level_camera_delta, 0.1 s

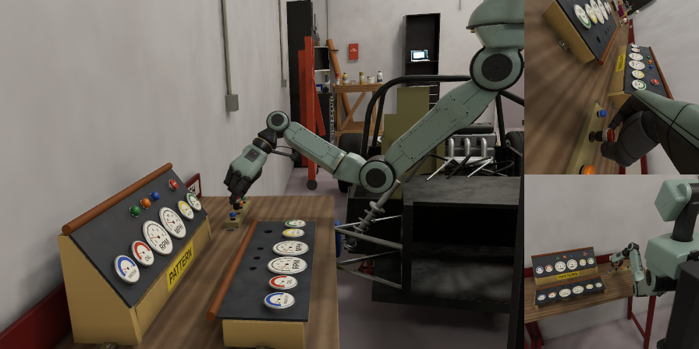R -98 378 1336, -44 87 21, -42 0 -91, 11, tips 20 35 148, 21 79 150, 8 52 80, -13 49 71. Base. Camera 450, -1 23 97, 100 5 0

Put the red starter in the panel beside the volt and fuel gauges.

R500490500500500500489t502515496i502485496m500500497r500500498 B500500500
